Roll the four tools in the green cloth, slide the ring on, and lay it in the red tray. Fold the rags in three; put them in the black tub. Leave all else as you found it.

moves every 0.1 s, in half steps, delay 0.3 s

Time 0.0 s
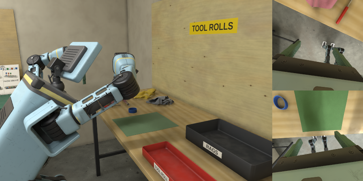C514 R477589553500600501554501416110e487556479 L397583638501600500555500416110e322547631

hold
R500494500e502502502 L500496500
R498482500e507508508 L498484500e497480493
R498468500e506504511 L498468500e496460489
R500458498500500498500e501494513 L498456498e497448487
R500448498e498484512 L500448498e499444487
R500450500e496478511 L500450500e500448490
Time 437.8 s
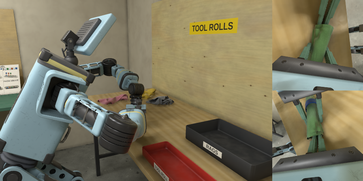C514 R496629517505565575600500494007e484575400 L497629535499595469400500503044e453553610

hold
hold
R500500500500500500497
hold
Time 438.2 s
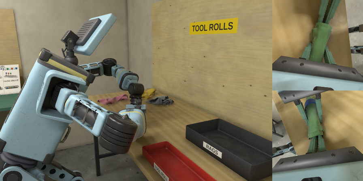C514 R495629517505565575600500494007e484575401 L496629535499595469400500503039e453553610

R500500500500500500504
hold
hold
hold
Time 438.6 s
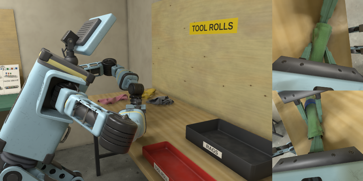C514 R495629517505565575600500494000e484575401 L496629535499595469400500503039e453553610

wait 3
R500500502
R501500504
R501500506
R500500508
R500500508
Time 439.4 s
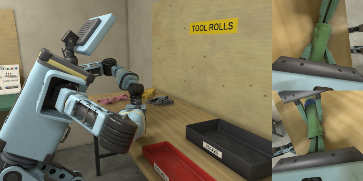C514 R495629517504565575600500494004e485576401 L496629535499595469400500503039e453553610

R502500511
R502500511
R500500508 L502500500500500500503
hold
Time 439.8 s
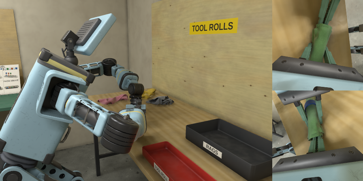C514 R496629519505565575600500494004e486576402 L496629535499595469400500503039e453553610

R499502504 L500500500500500500497
hold
hold
hold
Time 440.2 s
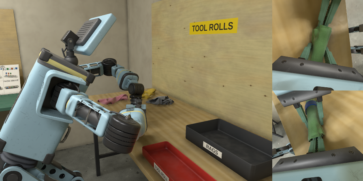C514 R496629520505565575600500494004e487577403 L497629535499595469400500503040e453553610

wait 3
R502500502
R501500504
R501500506
R500500508
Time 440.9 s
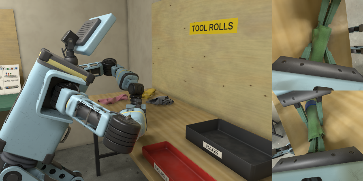C514 R496629520505565576600500494004e487577404 L496629535499595469400500503039e453553610

R500500508
R500500508
R500500508
R500502508
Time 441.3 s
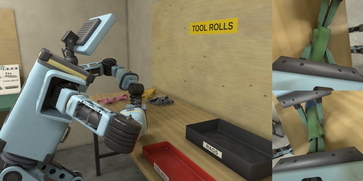C514 R496629522505565575600500494004e488578405 L496629535499595469400500503039e453553610

R501502506
hold
hold
R501500496
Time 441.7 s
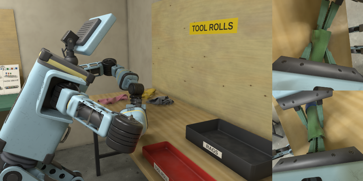C514 R496629523505565576600500494004e489578406 L496629535499595469400500503039e453553610

R500500490
R498500481
R497500473 L500502500500500500507
R498500469
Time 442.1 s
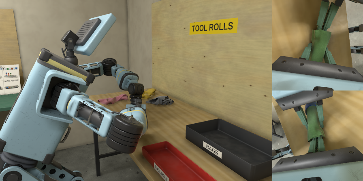C514 R496629523505565575600500494004e488578405 L496629535499595469400500503039e453553610

R500498471 L500500500500500500507
R499496477
R500494482 L500498500500500500505
R499486484496500501500 L500498502
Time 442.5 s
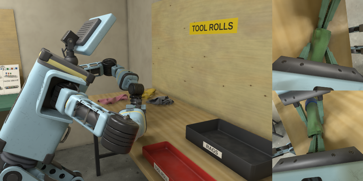C514 R495629517505565575600500494004e484575400 L496629535499595469400500503052e453553610

R499480487492500500504 L500492502
R500476492490500500500 L501476506
R501474494487500501509 L502458511
R500472498485500501500 L501450515
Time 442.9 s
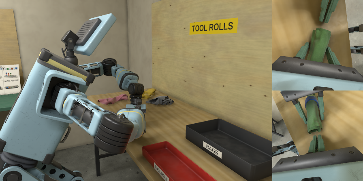C514 R495627513504567574600501494004e481573397 L496629535499595469400500503058e453553610

R499470504484500501509 L499450516500500500503e487466512
R500468510479500502500 L495460525
R501466516477500501509 L488466536502498500500
R502468521475500501500 L479470553504494501500
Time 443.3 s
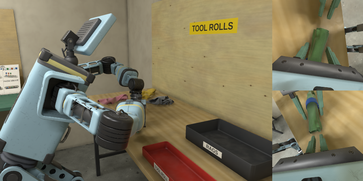C514 R495621512504574567600500494022e484570399 L496620537499595469400500503059e451547613

R502468521473500501509 L470466565506492501500
R500474520473500503500e550474565 L463468578506490501500e450466555
R501480523475500503507 L458470585508490502500e441464557
R501488527475500501500 L454472593508488502500e432470561
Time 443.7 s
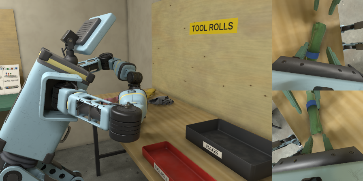C514 R495614515503584554600500494040e494568410 L493612546500596471400500500061e444542622

R500496529475500501506 L451474596508486502500e426478562
R501500535475500501500 L451474598510486502500e423480557
R502502541475500501505 L451476596512486502500e424484550
R503502544475500501500 L455478589512486502500e428488542
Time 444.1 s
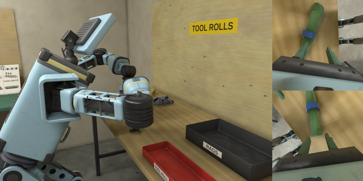C514 R496610520502593536600500494055e503563426 L484606565502597476400500491061e430535635

R503502546475500501506 L458482583510486502500e429490536
R501498545477500501500 L463486572510486502500e441498529
R500500539479500502506 L469488559510486502500e454516527
R503500527482500500500 L479492543510486502500e472518519
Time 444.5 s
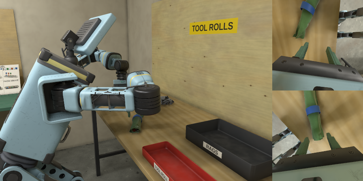C514 R496610529501598518600500494066e509559445 L474601585503599483402500481061e413533645

R503500517485500501500 L486494528508488502500e482504508
R500500508492500500500 L493496513
L497500504502498502500
hold
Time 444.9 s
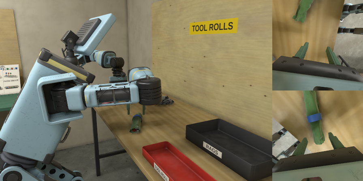C514 R497610537499600502600501494072e511556460 L467598598503600491405500469061e406535650

hold
R500510502
R499522506
R500536510
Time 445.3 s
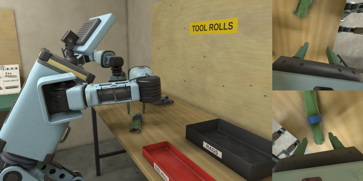C514 R496610537500600501600500494072e511556461 L467598598502600491405499469061e405535650

R500544512
R500546512
R498544510
R498536508
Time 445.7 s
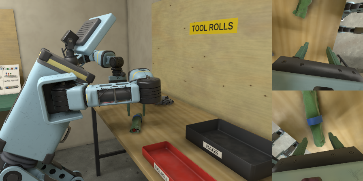C514 R496615539500600501600500494072e511560463 L467598598502600491405499469061e405535650

R499530506
R499526506
R499524504e499508504
R499520504e499504504
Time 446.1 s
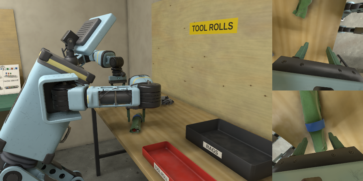C514 R496624541500600501600500494072e511565465 L467598598502600491405499469061e406535649

R500514502500500500497e500506502
R500512502e500506500
R500508500
R500504500
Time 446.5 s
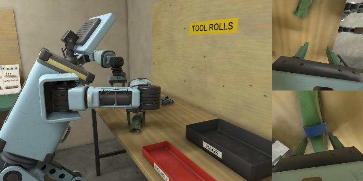C514 R496629542500600501600500494070e511566466 L467598598502600491405500469061e406534649

R500502500
hold
hold
R500500500500500500496
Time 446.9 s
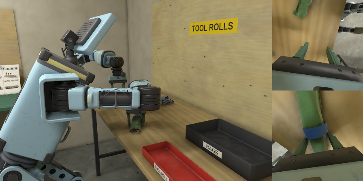C514 R496631542500600501600500494069e510567466 L467598598502600491405499469061e406534649

hold
R500500500500500500496
hold
R500500500500500500497
hold
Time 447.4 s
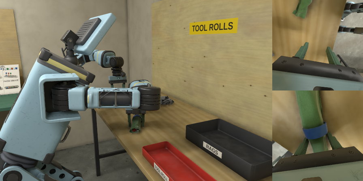C514 R496631542500600501600500494061e510567466 L467598598502600491405499469061e406534649

R500500500500500500496
hold
R500500500500500500496
hold
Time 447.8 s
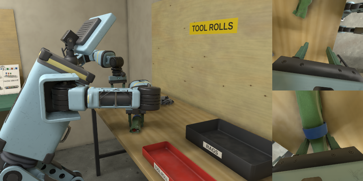C514 R496631542500600501600500494054e511567466 L467598598502600491405499469061e406534649

R500500500500500500496
hold
R500500500500500500497
hold
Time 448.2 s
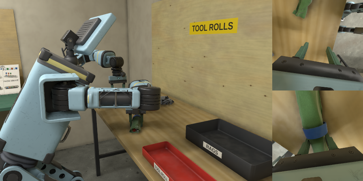C514 R496631542500600501600500494046e511567466 L467598598502600491405499469061e406534649

hold
hold
R500500500500500500496
hold
R500500500500500500497
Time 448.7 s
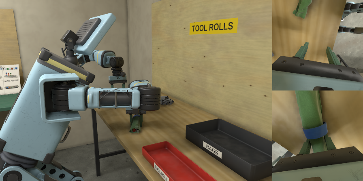C514 R496631542500600501600500494043e511567466 L467598598502600491405499469061e406534649

hold
R500500500500500500496
hold
R500502500500500500496
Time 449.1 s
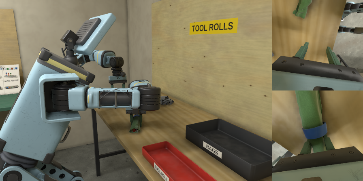C514 R496631542500600501600500494038e510567466 L467598598502600491405499469061e406534649

hold
R500502500500500500496
hold
R502500500500500500496
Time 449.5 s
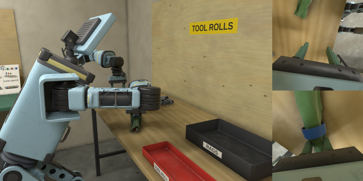C514 R496630542500600501600500494032e510567466 L467598598502600491405500469061e406534649

R502498500500500500505
hold
R500500500
hold
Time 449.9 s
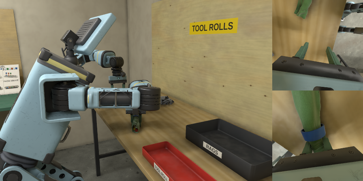C514 R496631542499600501600501494030e511567466 L467598598502600491405499469061e406534649

hold
hold
hold
hold
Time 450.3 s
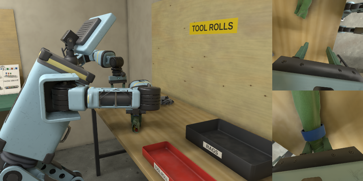C514 R496631542500600501600500494030e510567466 L467598598502600491405500469061e406534649

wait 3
R500498500
R500494500
R500488500
R500484500
R500484500500500500505
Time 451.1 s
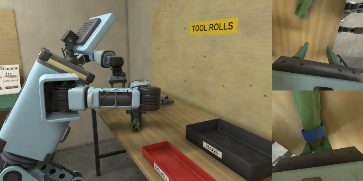C514 R496630542500600501600500494029e511567466 L467598598502600491405499469061e406534649

R500484500500500500505
R500486500
R500490500500500500505
R500494500
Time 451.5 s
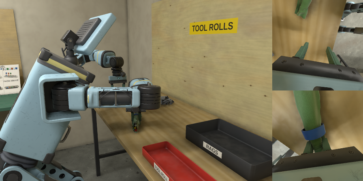C514 R496627542499600501600501494024e511565465 L467598598502600491405499469061e406534649

hold
hold
hold
hold
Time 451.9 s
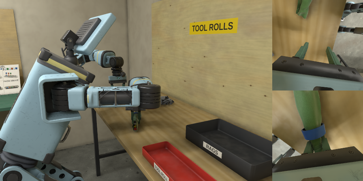C514 R496626541499600501600501494024e511565465 L467598598502600491405500469061e406534649

hold
hold
hold
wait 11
R500494498
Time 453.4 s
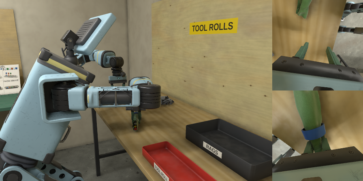C514 R496626542499600501600501494024e511565465 L467598598502600491405499469061e406534649

R501486496
R504478493
R505472487500498500500
R510470484
R510472482500498498500
R509476477498496500500
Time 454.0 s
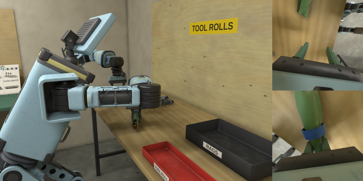C514 R496622540499600501600501494023e511563463 L467598598502600491405500469061e406534649

R511478468498494500500e500484469
R515480456500494500500e498484453
R517482448500492500500e496486442
R520486443500492500500
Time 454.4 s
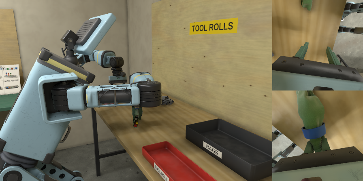C514 R498617536499600500600501497023e511560458 L467598598502600491405499469061e406535650

R519494439498492500500
R523494439498490498500
R523496437500490498500
R524498432500490500500
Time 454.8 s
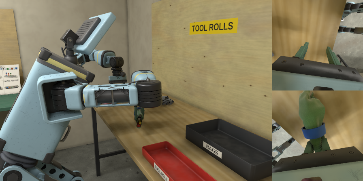C514 R502614524499600501600501502023e509558445 L467598598502600491405499469061e406534650

R526500426500490500500
R526500422498490500500
R527498418498488500500
R530498416498488500500e463500425
